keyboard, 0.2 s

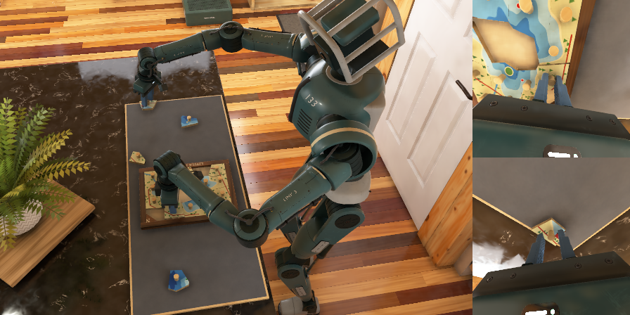R -309 1195 1319, -13 99 7, -48 0 -88, 27. L -167 1193 828, 0 100 0, 1 0 -100, 13. Base. Camera 1236, 2 75 66, 100 -2 0

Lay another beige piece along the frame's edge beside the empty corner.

R> f5 L> d1 f3 s1 x13
